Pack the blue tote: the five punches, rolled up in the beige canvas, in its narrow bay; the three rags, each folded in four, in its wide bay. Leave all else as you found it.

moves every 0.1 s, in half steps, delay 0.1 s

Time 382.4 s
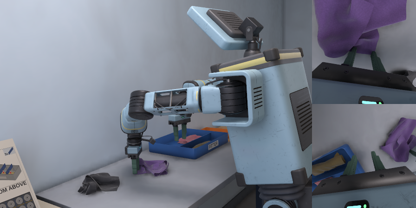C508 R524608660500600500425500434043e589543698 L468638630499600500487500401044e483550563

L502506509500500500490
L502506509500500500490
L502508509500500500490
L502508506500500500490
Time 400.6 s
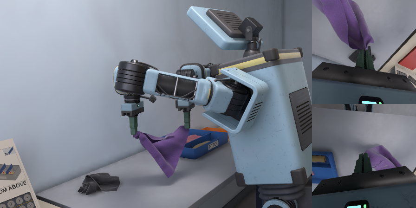C508 R529582607500600500466500406002e565530674 L472582584499600500462500408003e480520508

hold
hold
hold
hold
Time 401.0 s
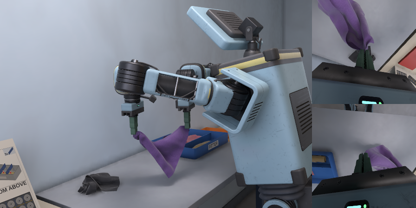C508 R529583607500600500466500406002e565530674 L472582584499600500462500408003e480520508

hold
hold
hold
hold
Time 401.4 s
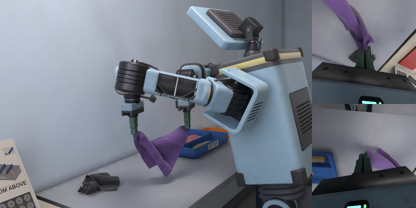C508 R529583607500600500466500406002e565530674 L472582584499600500462500408003e480520508

hold
hold
hold
hold
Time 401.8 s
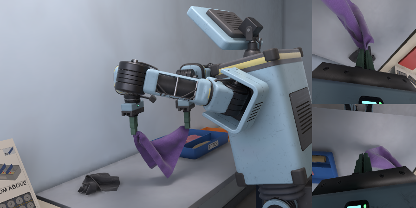C508 R529583607500600500466500406002e565530674 L472582584499600500462500408003e480520508

hold
hold
hold
hold
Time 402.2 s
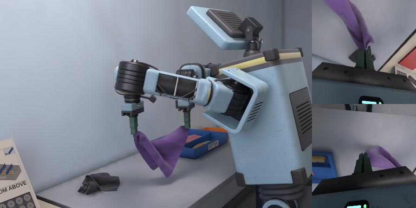C508 R529583607500600500466500406002e565530674 L472582584499600500462500408003e480520508

hold
hold
hold
hold
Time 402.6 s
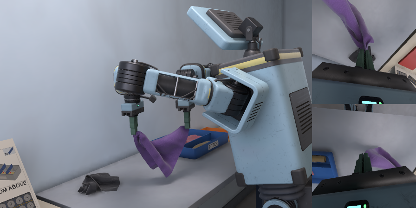C508 R529583607500600500466500406002e565530674 L472582584499600500462500408003e480520508

hold
hold
hold
hold
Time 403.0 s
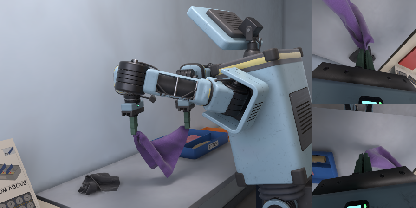C508 R529583607500600500466500406002e565530674 L472582584499600500462500408003e480520508

hold
hold
hold
hold
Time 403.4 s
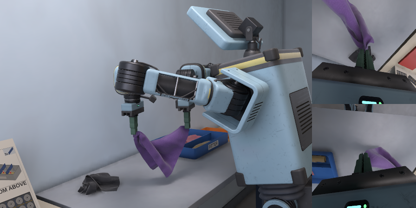C508 R529583607500600500466500406002e565530674 L472582584499600500462500408003e480520508

hold
hold
hold
hold
hold
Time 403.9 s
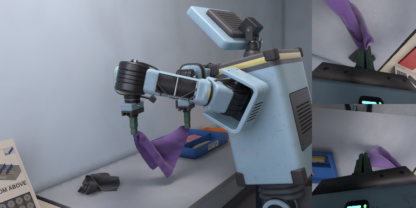C508 R529583607500600500466500406002e565530674 L472582584499600500462500408003e480520508

hold
R494516512 L496518514500498500500
R489532524 L493534526499496498500
R485538532 L490542533499494498500e490508536
R486538537498500501500 L488540537502494499500e493502539
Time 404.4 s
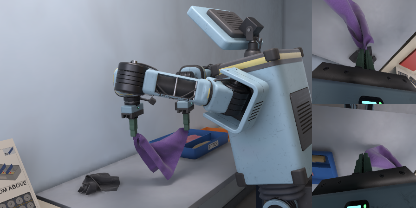C508 R527586609500600500466500406002e566532675 L472586587500600500463500407003e479521512

R487540538 L487540538502492499500e491512543
R485540540 L485540542500492500500e490518546
R482540545 L485542545500492500500e492516552
R482542548 L482542548501490502500
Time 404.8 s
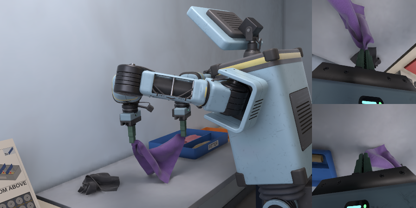C508 R524595617500600499466499406002e569538680 L469594595501600500468500405003e477524521

R483544549 L482542548501490502500
R483544546 L483544546500492500500
R483542546 L483542546500492500500
R483544544 L485544545500492500500
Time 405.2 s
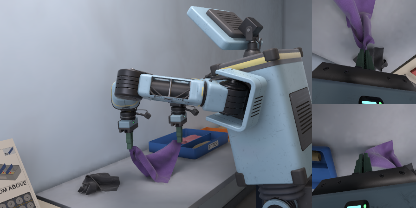C508 R520604628500600499466499406002e572543684 L465604606500600500475500403003e476528533

R485546542 L486546544501492502500
R485546542 L485548542501492502500
R483546544 L485546542500490500500
R484544541 L485544542500490500500
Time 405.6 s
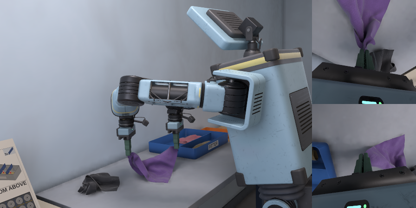C508 R517614637500600499466499406002e575548687 L461614615500600500481500402003e477535545

R485542540 L485542540503492500500
R486540537 L487542538503494500500
R487540536 L487540538500494500500
R487536536 L489536534500494500500
